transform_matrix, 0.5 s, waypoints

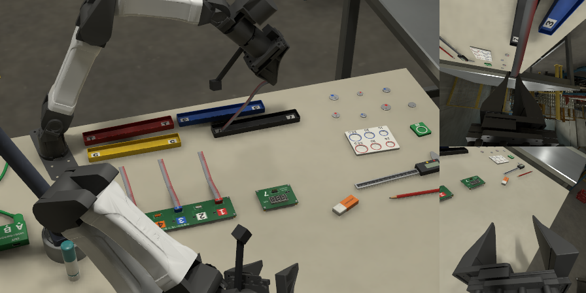R 297 -328 118, 85 32 -42, 50 -76 43, 75. L 562 150 135, 66 -13 -74, 19 98 0, 16. Camera -168 -1044 1149, 33 67 -66, 89 -45 -1
right matrix: 0.184 0.498 0.847 0.297 0.572 -0.756 0.320 -0.328 0.800 0.426 -0.424 0.118; gripper: 0.075
left matrix: -0.724 0.192 0.662 0.562 0.143 0.981 -0.128 0.150 -0.674 0.002 -0.738 0.135; gripper: 0.016

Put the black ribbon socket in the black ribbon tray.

right matrix: 0.184 0.498 0.847 0.297 0.572 -0.756 0.319 -0.328 0.800 0.426 -0.424 0.118
left matrix: -0.729 0.188 0.658 0.602 0.142 0.982 -0.123 0.145 -0.669 0.004 -0.743 0.061; gripper: 0.006
